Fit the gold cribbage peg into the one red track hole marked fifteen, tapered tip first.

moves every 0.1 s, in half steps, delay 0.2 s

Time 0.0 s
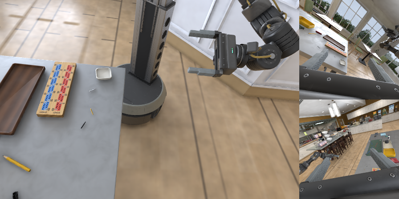C551 R440527430548507412412507453110e360553516 L542584366400507505502461592110e630584426

hold
L486502496500498496500
L465508490500492488495
L437516485500486479500
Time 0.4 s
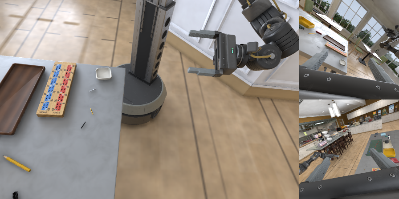C551 R441527430548507412412507453110e360553516 L541585365400508504501461592110e629584426

R498500501 L415524479500482470494
L403530474499480466500
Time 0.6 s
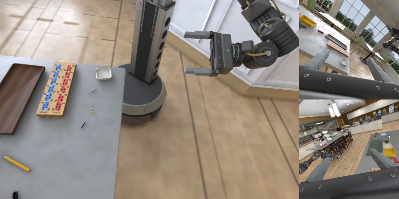C551 R441527430548507412412507453110e360553516 L535586364401515500494461592105e628585424

L403536474499480466493
L405540473499478466500e433510441
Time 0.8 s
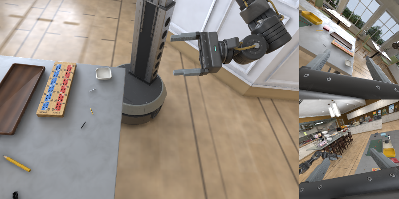C551 R441527430548507412412507453110e360553516 L527589362403524495486462591099e626585421

L407544474498478464493e419514437
L410546475498478464500
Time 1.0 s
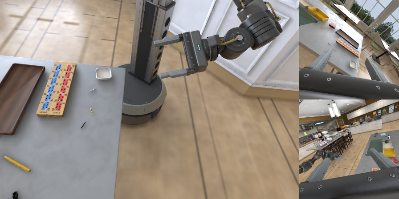C551 R440527430548507412412507453110e360553517 L514594359408538486472465590092e617586413

L411550476498478464496
L414552477498478464500
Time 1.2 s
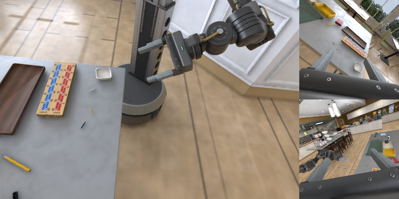C551 R441527430548507412412507453110e360553516 L507597356413546481464468588085e612586409

L418554480498478464500
L422556479500478463500e386490452
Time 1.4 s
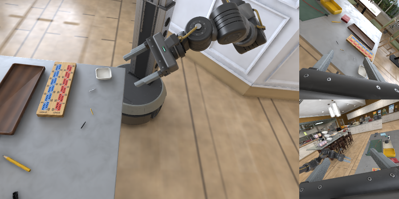C551 R440527430548507412412507453110e360553516 L498603354421556475454474585081e602588403

L427558481499480466500e391476456
L436558483499480466500e401468462
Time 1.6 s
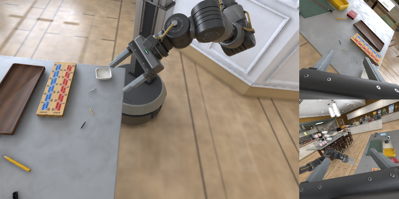C551 R440527430548507412412507453110e360553517 L488610351434568468443482580081e585587395

L447556486499480469500e403470470
L459544488499484473500e417470478
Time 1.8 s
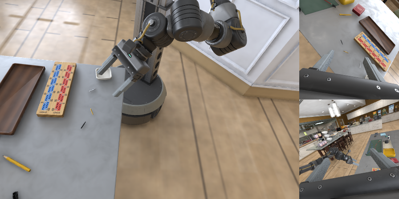C551 R440527430548507412412507453110e360553517 L482615350442573465437487577081e579586393

L470534492498488480500e433478487
L484520495500492488500e462488494
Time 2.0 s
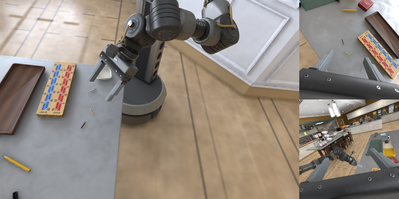C551 R440527430548507412412507453110e360553517 L476621348455580460430496572081e565581388

L495510498
hold
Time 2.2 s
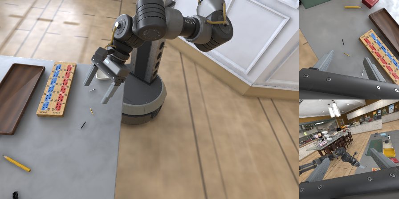C551 R440527430548507412412507453110e360553517 L474623347459581459428499570081e562580388

hold
hold
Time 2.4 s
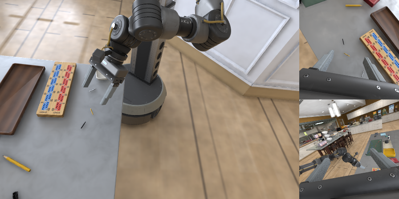C551 R440527430548507412412507453110e360553517 L474624347460582459428500569081e560580388

L497502499500492500500
L497502499500482500493e487494498
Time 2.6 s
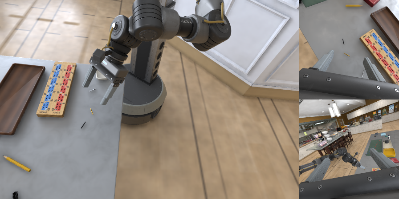C551 R441527430548507412412507453110e360553517 L474624347460582459428500569081e560580388

L496504497498474501500
L495506496497466502485e470488496
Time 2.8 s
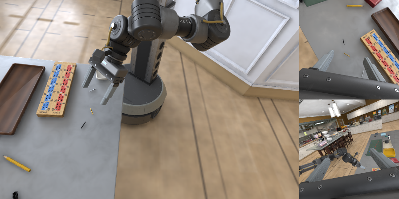C551 R440527430548507412412507453110e360553517 L474624347462582458425500566081e559580388

L496508497497464502500e461482496
L495506496496462500489e459480496
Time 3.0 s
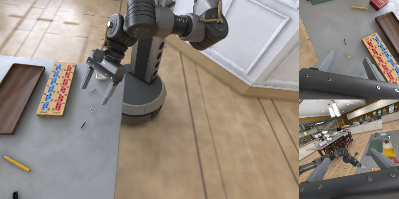C551 R440527430548507412412507453110e360553517 L473625346467581452417499555066e556578387

L495510496496462500500e455484498
L496512497494464501489e452482500
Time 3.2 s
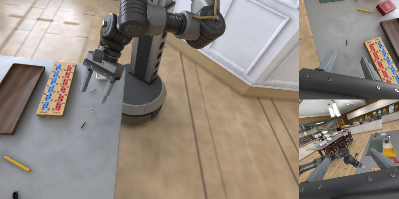C551 R440527430548507412412507453110e360553517 L473625346472581448412500547059e554577387

L496512497492464502500e448482501
L496512497492464502490e442486507
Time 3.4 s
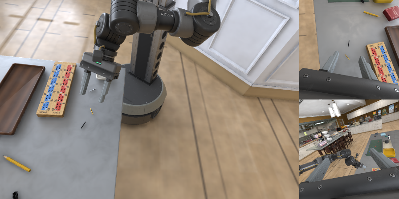C551 R440527430548507412412507453110e360553517 L472627346479580443406500534048e549575387

L496514497491464500500e436482508
L496514500491464500493e429464508
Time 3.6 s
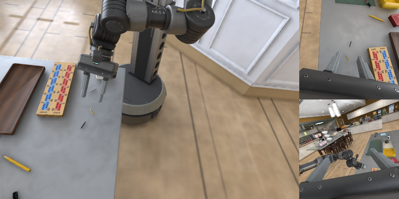C551 R440527430548507412412507453110e360553517 L472628345488577438402500518034e541573387

L496514500488464500500e420444508
L497514499488464500496e410440518
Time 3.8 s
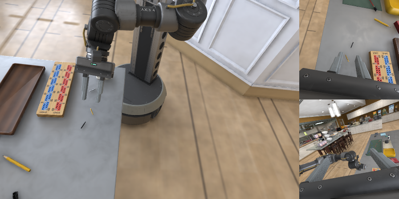C551 R440527430548507412412507453110e360553517 L472630345494576435400500509028e538572388

L500516500487464498500e402448530
L500516500486464496500e402468541
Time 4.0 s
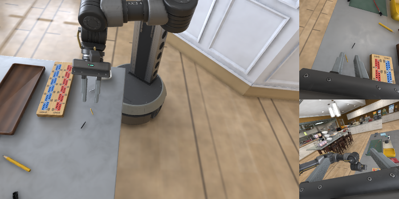C551 R440527430548507412412507453110e360553517 L471631345503573432400500496023e530567388

L500518500486464496500e401486553
L501518502485466494500e405508564
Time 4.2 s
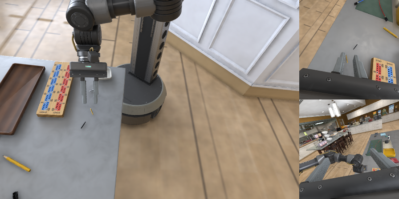C551 R440527430548507412412507453110e360553517 L471634345515569429402500480023e515560393

L499516503485468494500e414526571
L500516504488472495500e424538572
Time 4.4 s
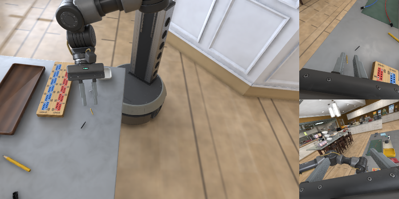C551 R440527430548507412412507453110e360553517 L471635344522566428404500471023e510559396

L500516504491478496500
L500512504493486495500
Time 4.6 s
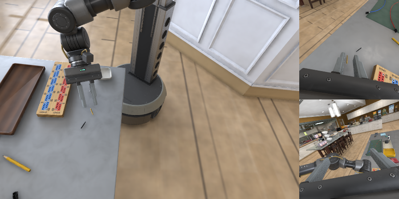C551 R440527430548507412412507453110e360553517 L471637344534560428409500458023e497564407

L502506503496492497500
hold
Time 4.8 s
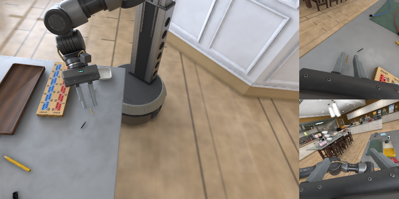C551 R440527430548507412412507453110e360553517 L471638345538558428411500453023e494566410

hold
hold
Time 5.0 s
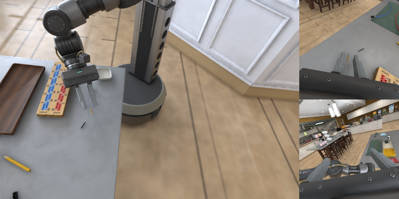C551 R440527430548507412412507453110e360553517 L471638345540557428413500451023e491568415

L500508500500500500496
L500514500500500500492
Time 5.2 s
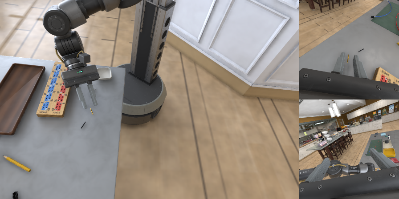C551 R440527430548507412412507453110e360553517 L471638345540557428413500451023e491568415

L500516500
L502514499
